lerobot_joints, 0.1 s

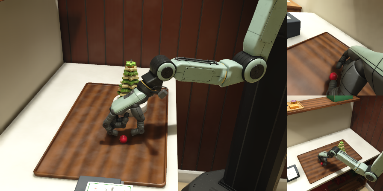R joints 26 4 97 -1 -63 18, 582 -214 36, 11 13 -98, 76 -65 0, 24, tips 22 27 129, 22 86 131, 8 53 89, -13 49 79. Torso joints 735. Base. Camera 1125 385 624, -64 -61 -47, -70 71 4
{"j1.pos": 25.8, "j2.pos": 4.5, "j3.pos": 97.0, "j4.pos": -1.2, "j5.pos": -63.3, "j6.pos": 18.1, "grip.pos": 20, "thumb_x.pos": 22.3, "thumb_y.pos": 26.6, "thumb_z.pos": 128.7, "index_x.pos": 22.2, "index_y.pos": 86.0, "index_z.pos": 130.6, "middle_x.pos": 8.3, "middle_y.pos": 52.5, "middle_z.pos": 89.4, "ring_x.pos": -13.1, "ring_y.pos": 48.6, "ring_z.pos": 79.3, "t1.pos": 735.1, "forward.pos": 0.0, "left.pos": 0.0, "turn_left.pos": 0.0}

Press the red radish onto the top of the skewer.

{"j1.pos": 26.0, "j2.pos": 4.6, "j3.pos": 94.2, "j4.pos": -1.2, "j5.pos": -60.4, "j6.pos": 18.0, "grip.pos": 20, "thumb_x.pos": 22.4, "thumb_y.pos": 27.3, "thumb_z.pos": 128.7, "index_x.pos": 22.1, "index_y.pos": 86.0, "index_z.pos": 130.6, "middle_x.pos": 8.3, "middle_y.pos": 52.5, "middle_z.pos": 88.9, "ring_x.pos": -13.1, "ring_y.pos": 48.4, "ring_z.pos": 78.7, "t1.pos": 735.1, "forward.pos": 0.0, "left.pos": 0.0, "turn_left.pos": 0.0}
